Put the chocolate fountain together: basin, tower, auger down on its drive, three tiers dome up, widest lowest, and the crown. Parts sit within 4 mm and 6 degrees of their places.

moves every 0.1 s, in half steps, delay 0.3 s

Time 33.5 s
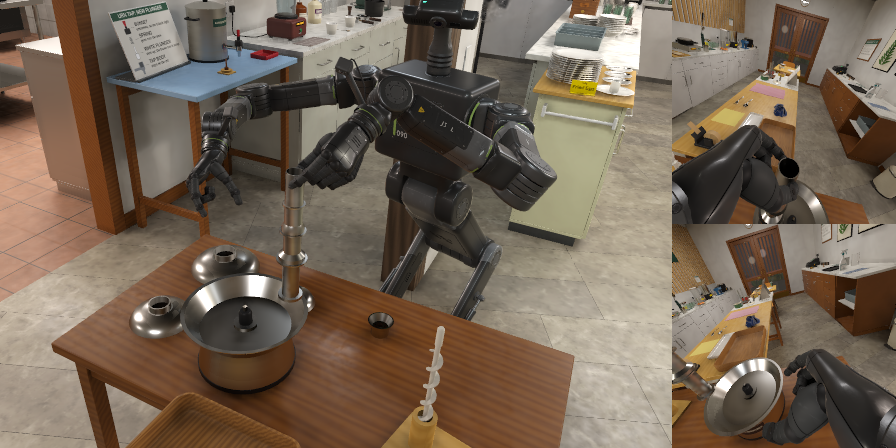C531 R444648516551565443425500434050t515503625i515591625m507544574r490540566l479539559e450627637 L483605465424565503504500600017t515476624i515434625m506455562r490458556l478458551e591610486

L448504509
L462506508
L476510503
L485514503
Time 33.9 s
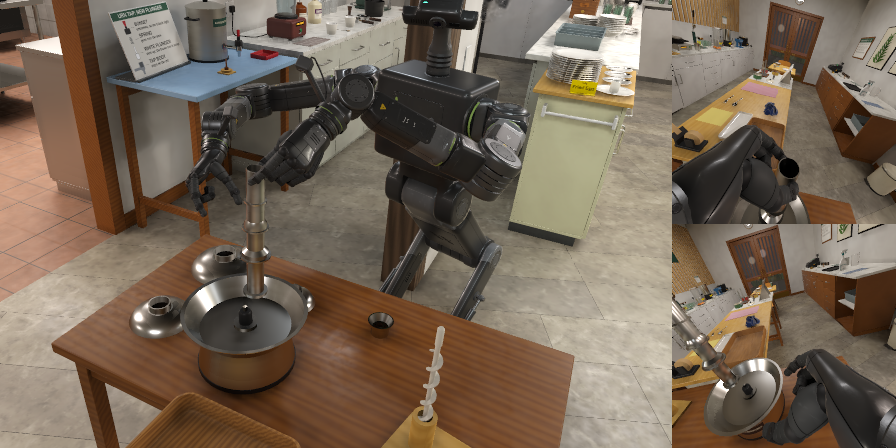C531 R444648516550565443425500434050t515503625i515591625m507544574r490540566l479539559e450626638 L468606468424565505506500600017t515476624i515434625m506455562r490458556l478458551e578609491

L493522502
L499528502
L503520500
hold
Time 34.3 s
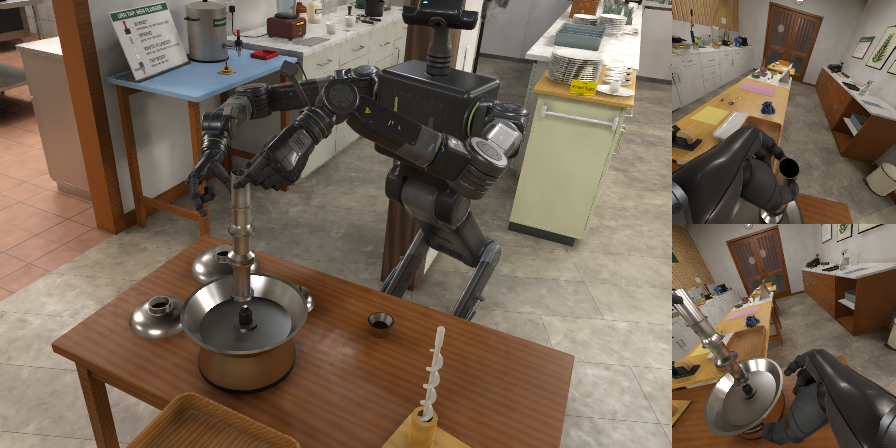C531 R444648516551564443425500434050t515503625i515591625m507544574r490540566l479539559e450626638 L463609469424565504506500600017t515476624i515434625m506455562r490458556l478458551e574610493

hold
hold
Lt501487497r500499500
hold
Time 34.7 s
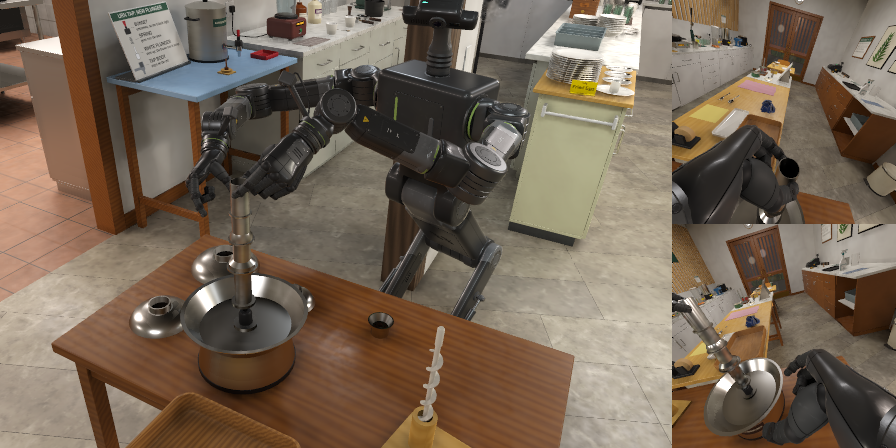C531 R444648516551564443425500434050t515503625i515591625m507544574r490540566l479539559e450626638 L463612468424565504506500600017t515476624i515434625m506455562r490458556l478458551e575612492

L506496500
hold
L506496500
hold
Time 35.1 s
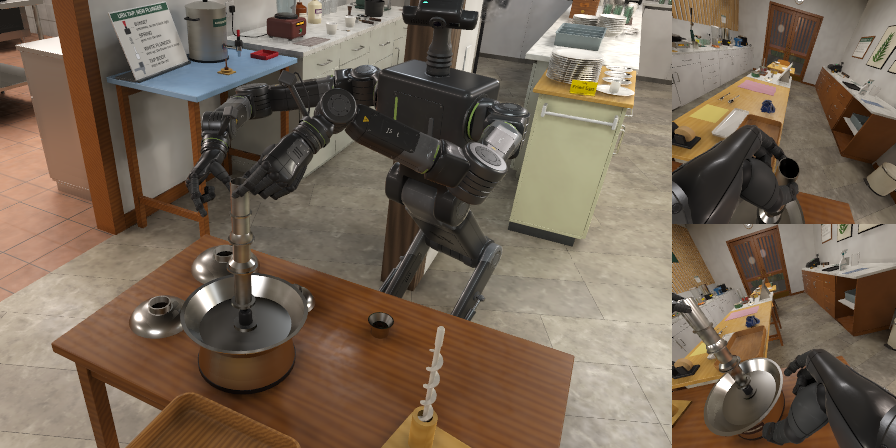C531 R444648516551564443425500434050t515503625i515591625m507544574r490540566l479539559e450626638 L463612468424565504506500600017t515476624i515433625m506455562r490457556l478458551e575612492

L504496501
hold
L504498501
L504502501
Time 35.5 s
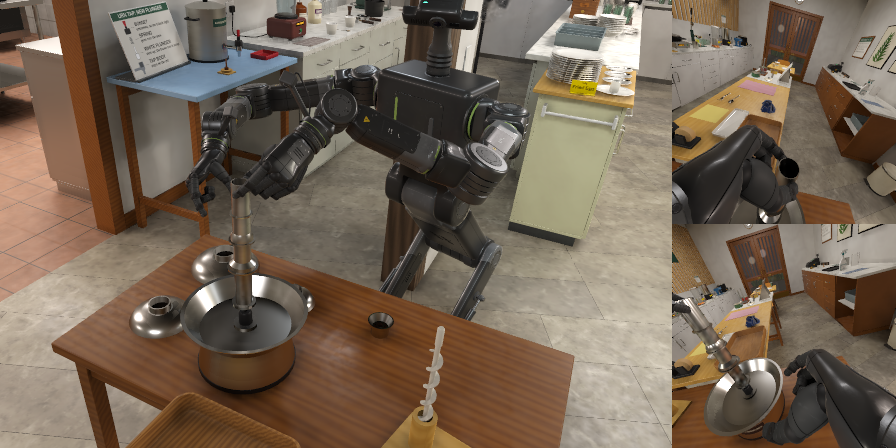C531 R444648516551564443425500434050t515503625i515591625m507544574r490540566l479539559e450626638 L463612468424565504506500600017t514476624i515433625m506455562r490457556l478458551e575612492

L507506501
L513510503e512504495
L517510501e516504493
L521506500500502500500
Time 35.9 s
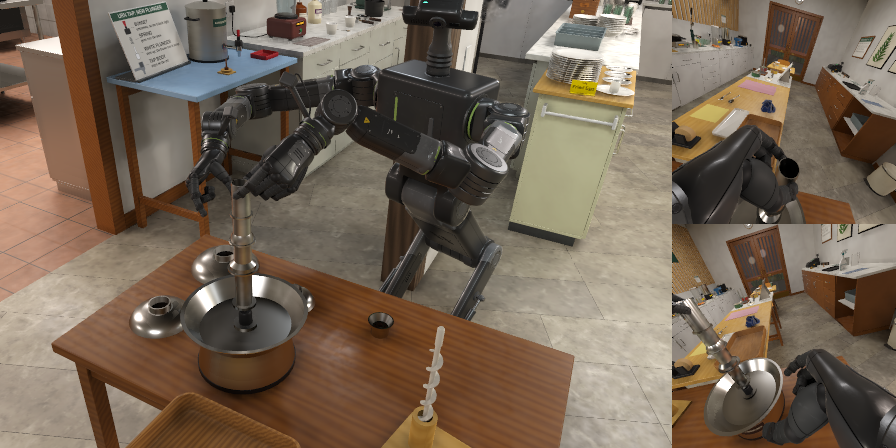C531 R444648516551564443425500434050t515503625i515591625m507544574r490540566l479539559e450626638 L463613468424565504506500600017t514476624i515433625m506455562r490457556l478458551e576613492

L516502500
hold
L497500503
L490500502
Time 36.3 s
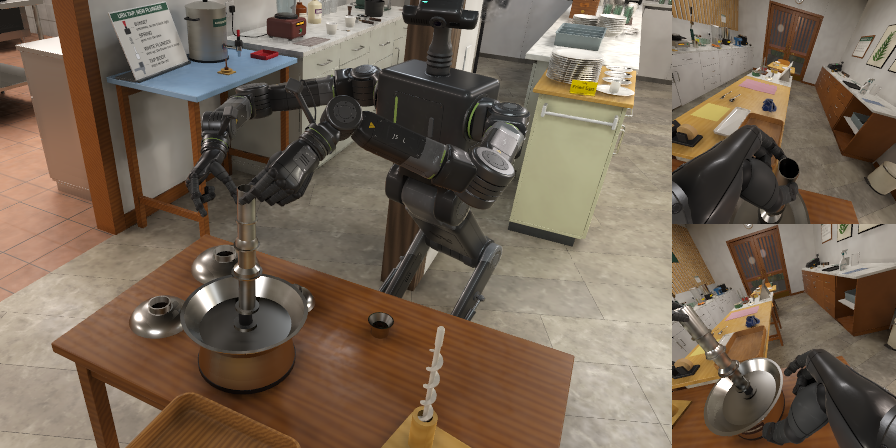C531 R444648516551565443425500434050t515503625i515591625m507544574r490540566l479539559e450626638 L467616468424565505506500600017t514476624i515433625m506455562r490457556l478458551e579614490

L487500503
hold
L499498502
L499498502
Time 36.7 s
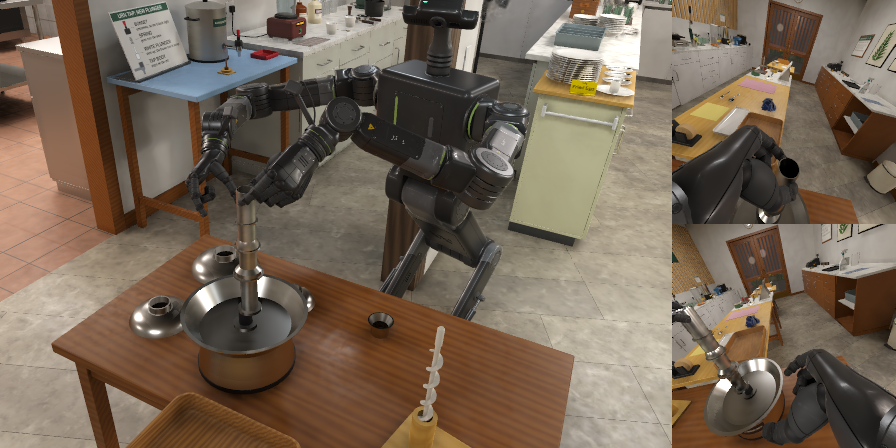C531 R444648516551565443425500434050t515503625i515591625m507544574r490540566l479539559e450626638 L465616468424565505507500600017t514476624i515433625m506455562r490457556l478458551e577614491

L497502500
L500504500
L502506501
L504506501
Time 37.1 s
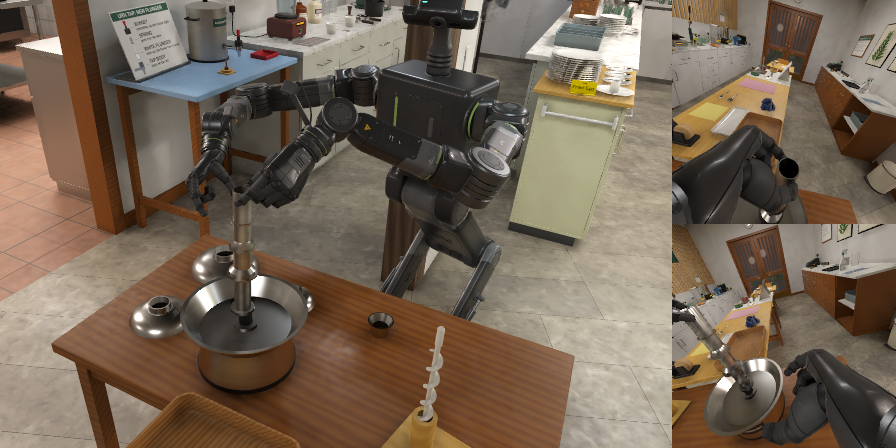C531 R444648516551564443425500434050t515503625i515591625m507544574r490540566l479539559e450626638 L463617468424565505507500600017t514476624i515433625m506455562r490457556l478458551e576614492

L504504501
hold
hold
L503496503
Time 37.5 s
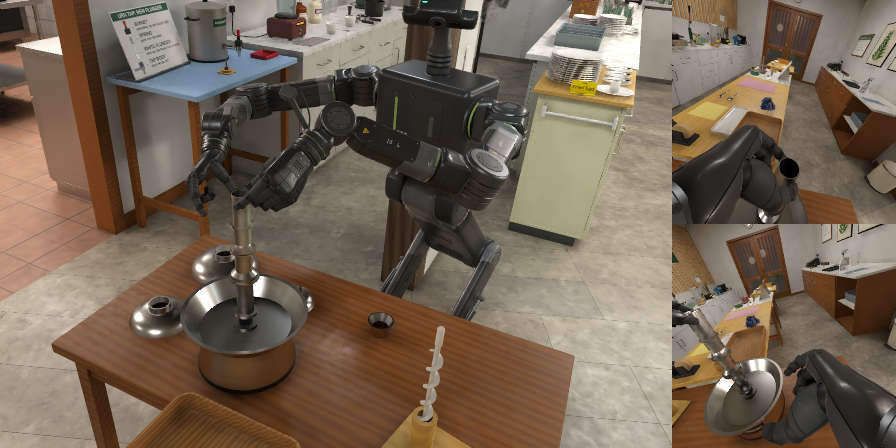C531 R444648516551564443425500434050t515503625i515591625m507544574r490540566l479539559e450626638 L463619468424565505507500600017t514476624i515433625m506455562r490457556l478458551e576615492

L503506500
L503518500
L503524500
L503520500
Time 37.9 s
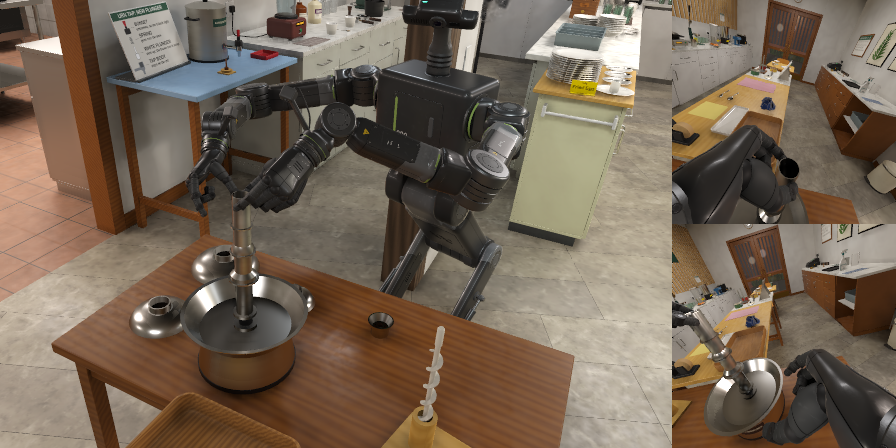C531 R444648516551564443425500434050t515503625i515591625m507544574r490540566l479539559e450626638 L463619468424565505507500600017t514476624i515433625m506455562r490457556l478458551e577616492

L503512500
hold
hold
Lt503487497
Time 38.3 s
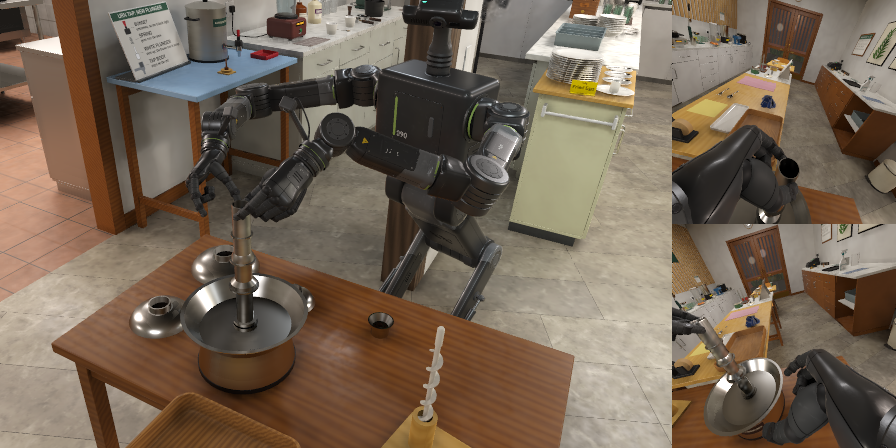C531 R444648516551565443425500434050t515503625i515591625m507544574r490540566l479539559e450626638 L463624468424565505507500600017t514476624i515433625m506455562r490457556l478458551e577618492

hold
Lt502493499i501506499
Lt499500500i500500501
Lt499501500i500499500
Lt500502500i500499499
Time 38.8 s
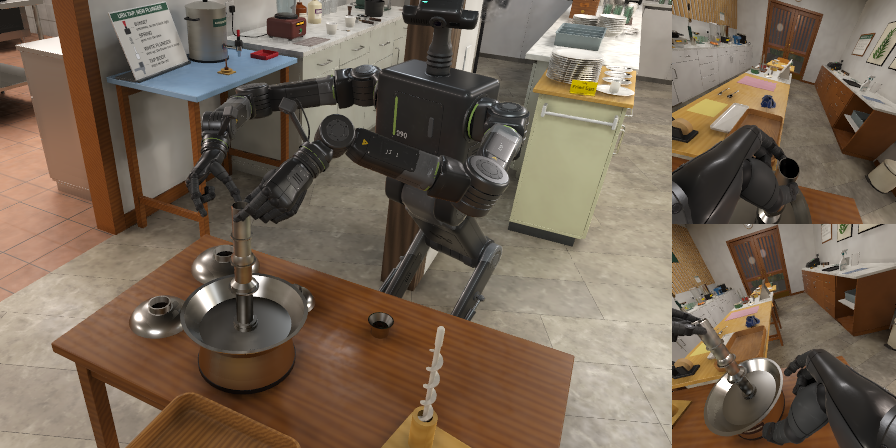C531 R444648516551564443425500434050t515503625i515591625m507544574r490540566l479539559e450626638 L463624468424565505507500600017t515476624i515433625m506455562r490457556l478458551e577618492

Lt500502500i500498499
L503500500t500503500i500498500
Lt500508500i500491500m500501504r500502503l501502502
Lt500510500i500489500m500502507r500501503l500501503
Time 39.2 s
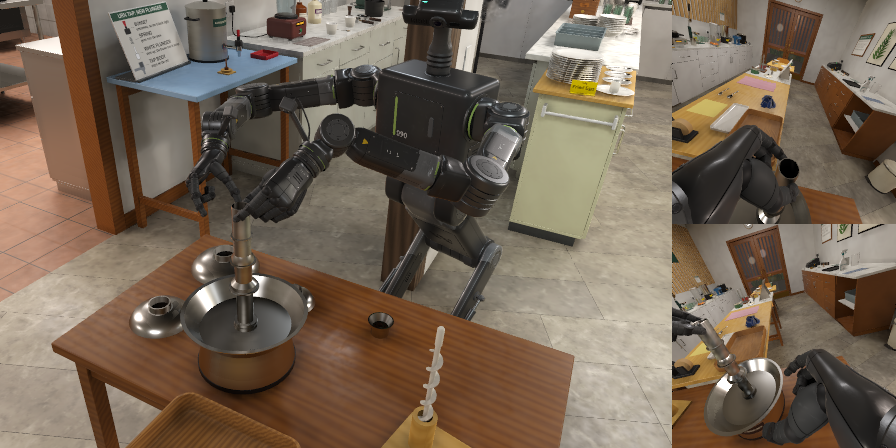C531 R444648516551564443425500434050t515503625i515591625m507544574r490540566l479539559e450626638 L463624468424565505507500600020t514478624i515431625m506455562r490457556l478458551e577618492

Lt501506500m500502507r500502506l501502505
Lm500500506r500501505l500501504
Lm500500505r500500504
Lr500500502l500500502
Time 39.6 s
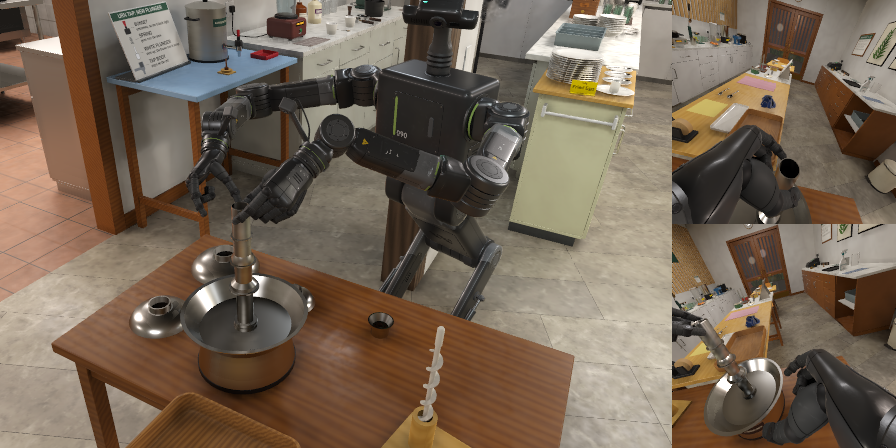C531 R444648516551564443425500434050t515503625i515591625m507544574r490540566l479539559e450626638 L463624468424565505507500600033t514487624i515421625m506457568r490458559l478459554e577618492

L513492500m500500502r500500502
L530482499l500500502
L549472497r500500502e541486482
L566466493
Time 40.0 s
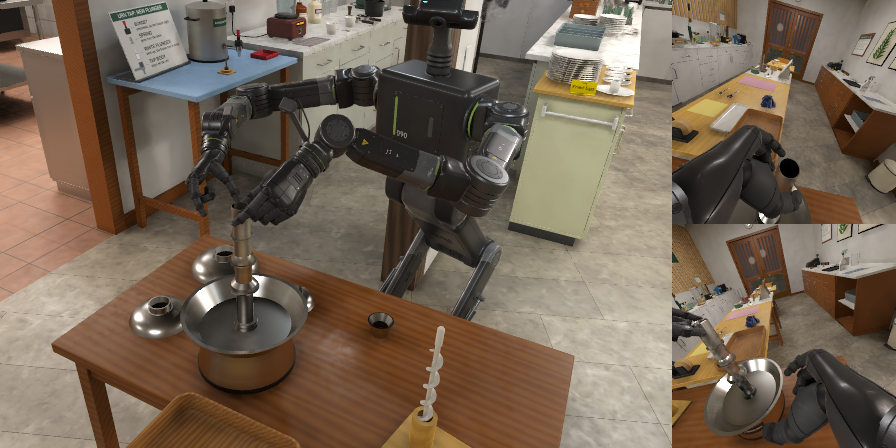C531 R444648516551564443425500434050t515503625i515591625m507544574r490540566l479539559e450626638 L463624468424565505507500600035t515487624i515419625m506457574r490459564l478460558e577618491

L578472485500498500500l501501501
L584482474502498501500
L591496464502498501500
L594506454500496503500
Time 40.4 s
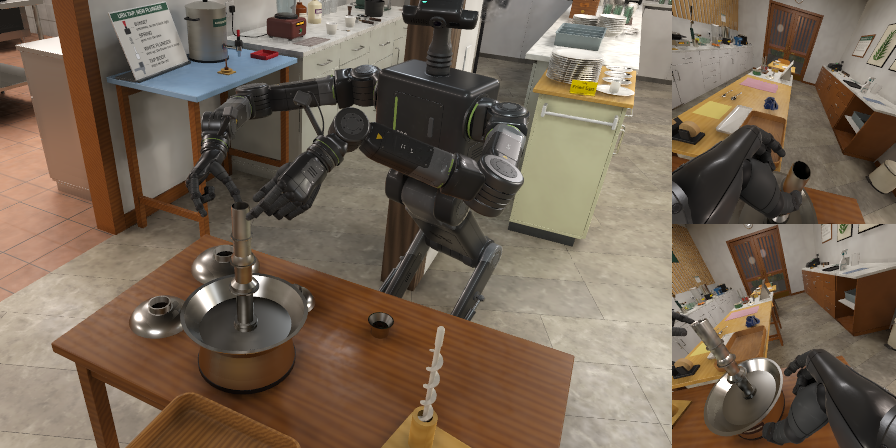C531 R444648516551564443425500434050t515503625i515591625m507544574r490540566l479539559e450626638 L473619467424564504506500600035t515487624i515419625m506457574r490459566l478460559e588616487

L595510449e593510489
L596512448500496503500e593506495
L596512448500496503500e594506500
L595512449500494503500
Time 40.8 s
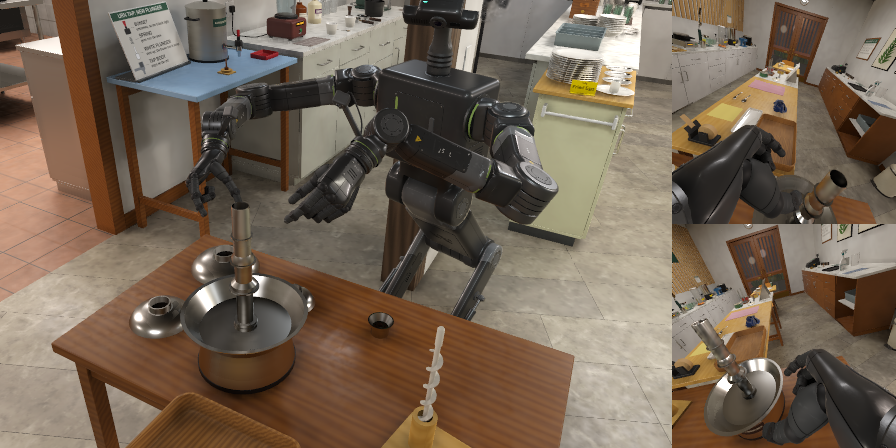C531 R444648516551564443425500434050t515503625i515591625m507544574r490540566l479539559e450626637 L491619459423563503504500600035t515487624i515419625m506457574r490459566l479461560e605619484

L595512449
L595512449500496503500
L595512449500496503500
L596512450500494503500
